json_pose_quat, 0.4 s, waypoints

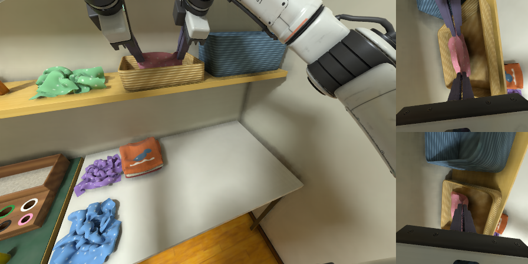R 684 -67 1288, 67 20 -72, -71 -10 -69, 4. L 665 68 1290, 70 -9 -70, -71 -10 -70, 4. Base. Head -12 40. Camera 153 -17 1377, 75 -16 -64, -21 -98 0
{"right": {"position": [0.684, -0.067, 1.288], "rotation": [0.315, -0.712, 0.592, -0.208], "gripper": 0.004}, "left": {"position": [0.665, 0.068, 1.290], "rotation": [0.225, -0.674, 0.630, -0.312], "gripper": 0.004}, "base": [0.000, 0.000, 0.000], "head": [-0.208, 0.700]}

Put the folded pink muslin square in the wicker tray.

{"right": {"position": [0.666, -0.069, 1.275], "rotation": [0.289, -0.721, 0.601, -0.187], "gripper": 0.001}, "left": {"position": [0.648, 0.066, 1.277], "rotation": [0.202, -0.685, 0.636, -0.292], "gripper": 0.002}}
